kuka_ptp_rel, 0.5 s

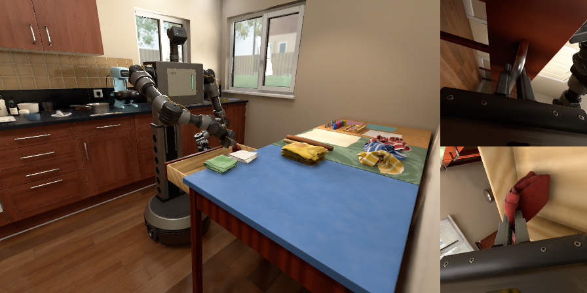R joints 64 4 -100 81 -25 -2 -30, 451 181 828, -4 78 -63, 4 -63 -78, 7. L joints 8 23 -102 93 70 -2 -66, 331 42 757, 87 -48 -10, 11 -1 99, 12. Torso joints 768. Base. Camera 1320 -784 1266, -68 65 -33, 69 73 2

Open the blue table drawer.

R: PTP_REL {A1 -0.62, A2 1.32, A3 -2.16, A4 -0.91, A5 -1.84, A6 -0.97, A7 -0.93}
R: GRIP(0.0)
L: GRIP(0.0)
